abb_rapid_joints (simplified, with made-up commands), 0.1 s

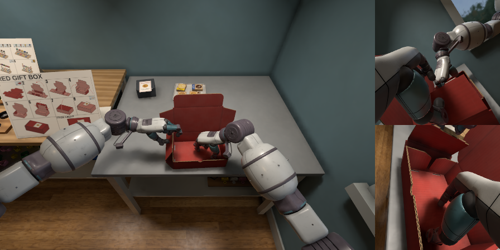R joints 20 24 -24 104 46 -73 -30, 572 -89 23, 1 0 -100, 53 85 0, 38, tips 22 17 153, 21 98 155, 8 54 93. L joints 42 46 -55 93 134 -49 -88, 574 58 134, 3 -64 -76, -4 76 -65, 28, tips 24 -24 134, 25 -91 135, 8 -54 93. Torso joints 569. Base. Head 0 48. Camera 102 0 748, 67 0 -74, 0 -100 0
T_ROB_R: MoveAbsJ [20.2,23.9,-24.4,103.9,45.9,-72.5,-29.5], v10, fine, tool0;
T_ROB_R: g_MoveTo 38.0;
T_ROB_R: Set_thumb [22.2,17.5,153.3];
T_ROB_R: Set_index [21.2,97.8,154.7];
T_ROB_R: Set_middle [8.0,53.9,93.3];
T_ROB_L: MoveAbsJ [41.8,45.8,-55.2,92.8,133.7,-49.1,-88.2], v10, fine, tool0;
T_ROB_L: g_MoveTo 27.6;
T_ROB_L: Set_thumb [24.0,-24.5,134.1];
T_ROB_L: Set_index [24.7,-90.8,134.7];
T_ROB_L: Set_middle [8.4,-54.2,92.8];
Set_torso [569.2];
Set_base [0.0,0.0,0.0];
Set_head [-0.1,48.0];

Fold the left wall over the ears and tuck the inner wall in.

T_ROB_R: MoveAbsJ [20.3,23.7,-24.8,103.0,45.3,-72.2,-29.7], v80, fine, tool0;
T_ROB_R: g_MoveTo 42.1;
T_ROB_R: Set_thumb [21.2,16.5,153.4];
T_ROB_R: Set_index [20.3,105.1,154.9];
T_ROB_R: Set_middle [8.2,54.6,93.3];
T_ROB_L: MoveAbsJ [42.1,46.4,-55.2,92.8,133.1,-49.4,-87.8], v60, fine, tool0;
T_ROB_L: g_MoveTo 26.7;
T_ROB_L: Set_thumb [24.0,-25.5,133.1];
T_ROB_L: Set_index [24.8,-91.0,135.2];
T_ROB_L: Set_middle [8.4,-54.2,92.1];
Set_torso [568.3];
